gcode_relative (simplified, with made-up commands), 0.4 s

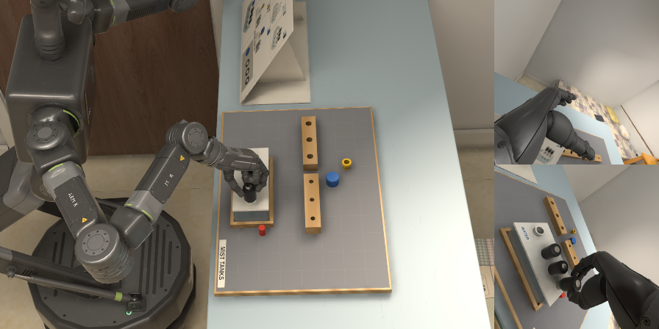R 485 -266 131, 15 -29 -95, 91 41 2, 24, tips 15 27 125, 24 67 126, 6 66 125, -11 42 56, -22 42 51. L 573 214 415, 20 -95 -24, -97 -22 5, 96, tips 15 12 123, 21 -106 124, 4 -106 125, -13 -107 122, -28 -104 102. Base. Camera 559 -1422 1637, -4 63 -77, 100 -2 -7

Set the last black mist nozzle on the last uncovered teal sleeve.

T1 G91 G1 X0.5 Y0.5 Z-13.2 A0.0 B0.0 C0.0 S9.6
T1 M100 (index) 0.0 -1.1 -0.3
